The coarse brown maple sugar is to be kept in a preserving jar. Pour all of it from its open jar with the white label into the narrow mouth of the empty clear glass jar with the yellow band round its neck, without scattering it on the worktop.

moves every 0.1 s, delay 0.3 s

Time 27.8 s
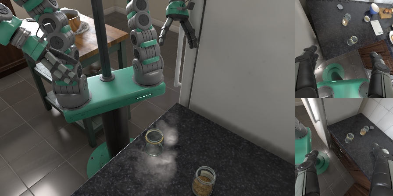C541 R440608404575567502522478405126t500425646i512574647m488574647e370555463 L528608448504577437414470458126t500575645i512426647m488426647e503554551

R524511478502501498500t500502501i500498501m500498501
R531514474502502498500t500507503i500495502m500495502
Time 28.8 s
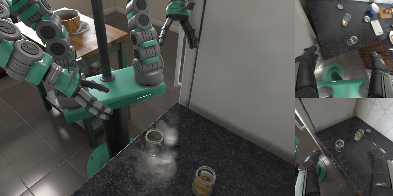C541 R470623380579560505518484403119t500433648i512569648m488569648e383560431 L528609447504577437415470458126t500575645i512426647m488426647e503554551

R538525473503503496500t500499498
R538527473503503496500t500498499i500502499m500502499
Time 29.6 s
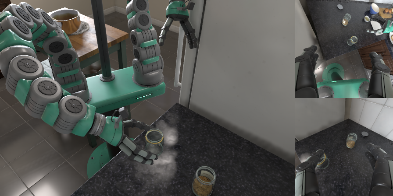C541 R502644358586551505511491401108t500438647i512563648m488563648e403579399 L528609448504577437415470458126t500575645i512426647m488426647e503554551

R534539485503503495500t500500499i500500499m500500499
R532540488504504495500t500502500i500499500m500499500
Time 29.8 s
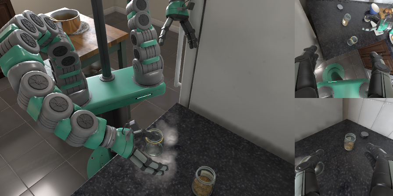C541 R508650355587549506510493401105t500440647i512562648m488562648e409586392 L528609447504577437415470458126t500575645i512426647m488426647e503554551

R528538493503503496500t500508501i500494501m500494501
R523532496501502497500t500501499i500499499m500499499
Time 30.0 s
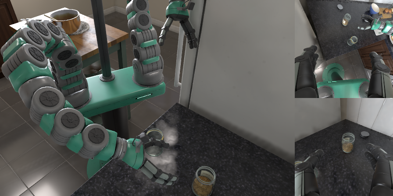C541 R516657352588546506509496400107t500438646i512562647m488562647e415593387 L528609447504577437415470458126t500575645i512426647m488426647e503554551

R516525498t500500499i500500499m500500499
R510517499500501499500t500508500i500494500m500494500
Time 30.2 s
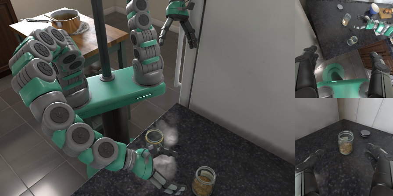C541 R524668349590543505506499400105t500440646i512561647m488561647e420602382 L528609447504577437415470458126t500575645i512426647m488426647e503554551

R505508499t500501500i500498500m500498500
Rt500509501i500491501m500491501
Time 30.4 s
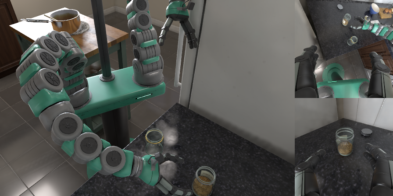C541 R528674348591541505506500400099t500443646i512559647m488559647e424609380 L528609447504577437415470458126t500575645i512426647m488426647e503554551

R500500499t500494499i500503499m500503499
hold
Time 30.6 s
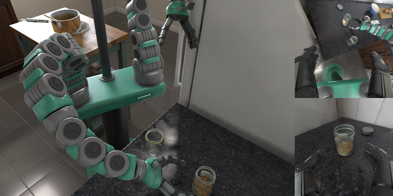C541 R530677348591541505505500400094t500446646i512557647m488557647e426613379 L528609447504577437415470458126t500575645i512426647m488426647e503554551

Ri500505499m500505499
R502500500
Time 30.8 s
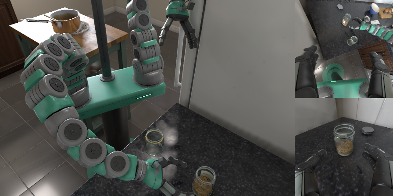C541 R530677348591540505505500400089t500448646i512554647m488554647e427613379 L528609447504577437414470458126t500575645i512426647m488426647e503554551

R505502500t500501500i500499500m500499500
R511505500t500505500i500498500m500498500
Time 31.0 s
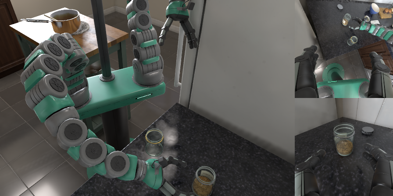C541 R531677348591540505505500400096t500444646i512556647m488556647e427614379 L528609447504577437415470458126t500575645i512426647m488426647e503554551

R517508500t500509501i500495501m500495501
R522510501t500504500i500494500m500494500
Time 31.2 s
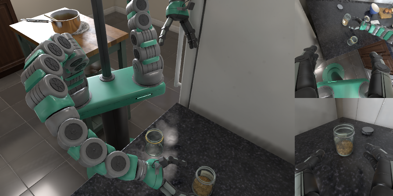C541 R531677348591540505505500400100t500441645i512558646m488558646e427614379 L528608447504577437415470458126t500575645i512426647m488426647e503554551

R523511502
R521510502i500496500m500496500
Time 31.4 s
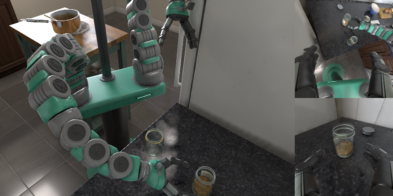C541 R533678348591540505505500400098t500443645i512557646m488557646e429614379 L528609447504577437414470458126t500575645i512426647m488426647e503554551

R518507501t500501500i500495500m500495500
R515504500t500502500i500495500m500495500
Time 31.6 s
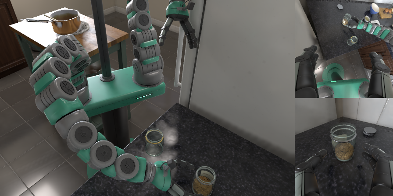C541 R537680348591540505505500400090t500448646i512554647m488554647e433616379 L528609447504577437415470458126t500575645i512426647m488426647e503554551

R512502500t500503500
R508501500t500504500
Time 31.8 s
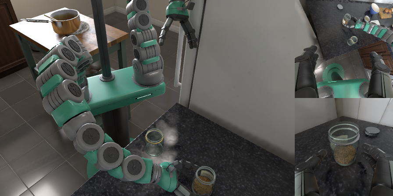C541 R542683349591541505505500400088t500447646i512551647m488551647e438618379 L528609447504577437414470458126t500575645i512426647m488426647e503554551

R503500500t500501500i500498500m500498500
Rt500507500i500493500m500493500
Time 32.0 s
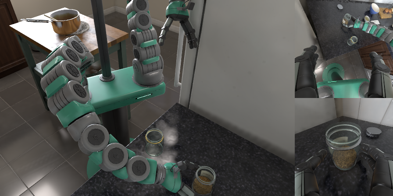C541 R545683349591541505505500400084t500448646i512549647m488549647e441619379 L528609447504577437414470458126t500575645i512426647m488426647e503554551

Rt500501500i500497500m500497500
Rt500504500i500495500m500495500
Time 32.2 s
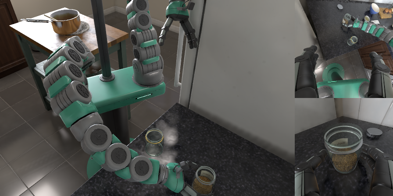C541 R547683349591541505505500400080t500450646i512547646m488547646e443619379 L528609447504577437415470458126t500575645i512426647m488426647e503554551

Rt500502500i500495500m500495500
Rt500503500
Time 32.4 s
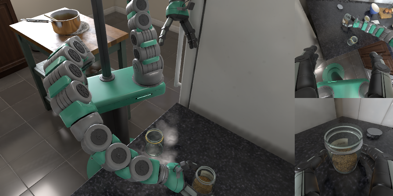C541 R547683349591540504505500400074t500453646i512544646m488544646e443619379 L528609447504577437415470458126t500575645i512426647m488426647e503554551

Rt500503500i500495500m500499500
Rt500505500i500495500m500501500
Rt500505500i500495500
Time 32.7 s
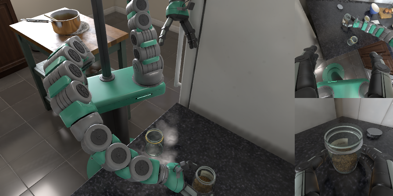C541 R547683349591540504505500400072t500453646i512542646m488542646e443619379 L528609447504577437415470458126t500575645i512426647m488426647e503554551

Rt500505500i500495500
Rt500505500i500501500
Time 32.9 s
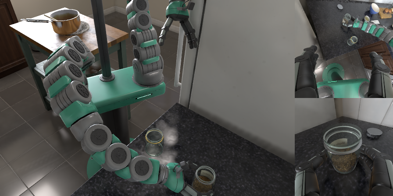C541 R547683349591540504505500400067t500456646i512539646m488540647e443619379 L528609447504577437415470458126t500575645i512426647m488426647e503554551

Rt500507499i500495499m500494500
Rt500516497i500487498m500486499
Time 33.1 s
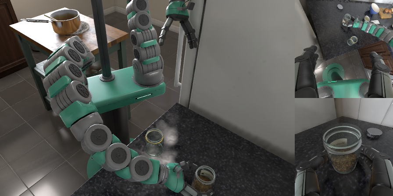C541 R547683349591540504505500400063t500459646i512536647m488541647e443619379 L528609447504577437415470458126t500575645i512426647m488426647e503554551

Rt500525493i500478495m500479496
Rt500526493i500478495m500480496
R500500500t500527493i500476495m500478496
Rt500527493i500477495
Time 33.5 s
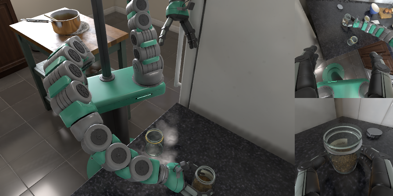C541 R547683349591540504505500400058t500462645i512535646m488539647e443619379 L528609447504577437415470458126t500575645i512426647m488426647e503554551

hold
hold
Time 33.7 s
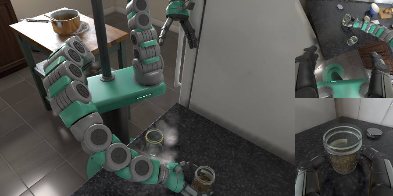C541 R547683349591541504505500400057t500462645i512535646m488538646e443619379 L528609447504577437415470458126t500575645i512426647m488426647e503554551

R500495500
R499489501
R497479504
R493471508
R488464515503501501500
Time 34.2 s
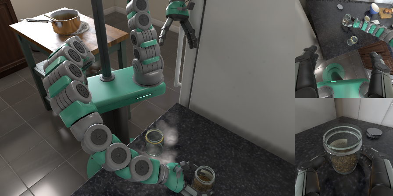C541 R547683349591541504505500400057t500462645i512534646m488538646e443619380 L528609447504577437414470458126t500575645i512426647m488426647e503554551

R482463524506501503500
R478465533509501504500e478456518
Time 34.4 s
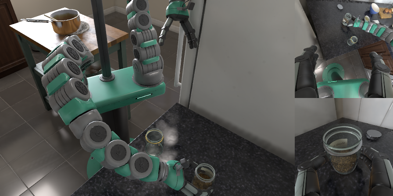C541 R546679350591541504505500400057t500462645i512534646m488538646e442616380 L528609447504577437415470458126t500575645i512426647m488426647e503554551

R474470535512501504500
R472476539514501505500
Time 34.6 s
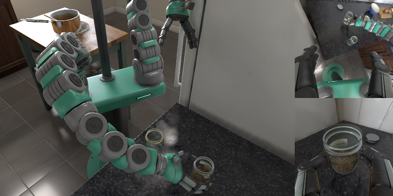C541 R545674351591541504504500400057t500462645i512534646m488538646e438610382 L528609447504577437414470458126t500575645i512426647m488426647e503554551

R471480539515502505500
R470484541516502505500
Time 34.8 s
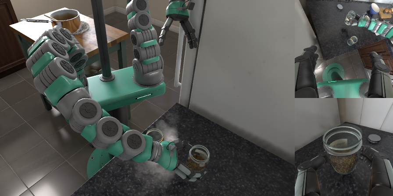C541 R541666357590542505503505400057t500462645i512534646m488538646e433601386 L528609447504577437414470458126t500575645i512426647m488426647e503554551

R470488542517502505500
R470491542518502505500
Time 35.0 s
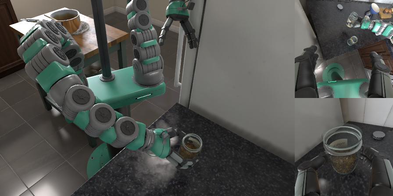C541 R534660367589545508501516401057t500462645i512534646m488538646e428593391 L528609447504577437415470458126t500575645i512426647m488426647e503554551

R471493541518501505500
R472496538518501504500
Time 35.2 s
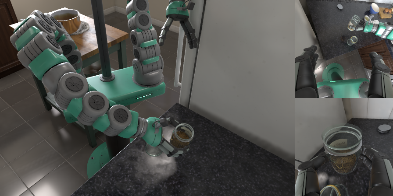C541 R527656375587547511498527404057t500462645i512534646m488538646e423588396 L528609447504577437414470458126t500575645i512426647m488426647e503554551

R474497535518501504500
R477500532519501504500
